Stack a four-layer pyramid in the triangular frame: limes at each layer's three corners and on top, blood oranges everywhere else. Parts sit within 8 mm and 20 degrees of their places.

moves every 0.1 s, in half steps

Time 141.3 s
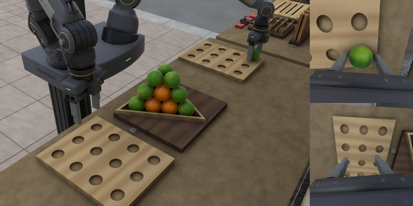C536 R462636416500600500547500588070e419527459 L625666576500600500570500572070e557571586

L498498500500500500483
hold
hold
hold
hold
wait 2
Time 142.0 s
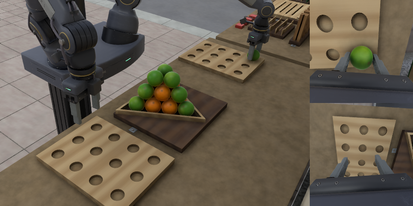C536 R463636416500600500547500588070e419527459 L625666576500600500570500572056e557571586

hold
L498492502
L494466499
L487438491
L467422471
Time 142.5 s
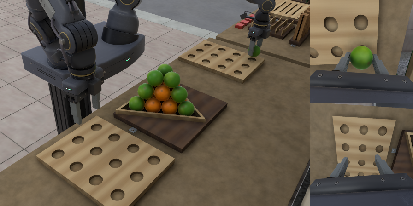C536 R463636416500600500547500588070e419527459 L624659575500600500570500572056e555567586

L442426450
L425436435
L419452434
L416462429
L418468429500500500500
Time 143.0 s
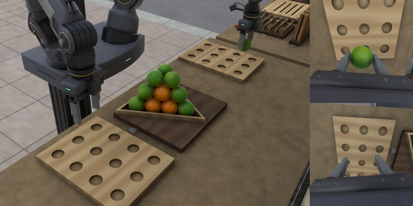C536 R462636416500600500547500588070e419527459 L605646558500600500570500572056e544547583

L415470425e459454488
L413470424
L414470427
L416470427
L416470429
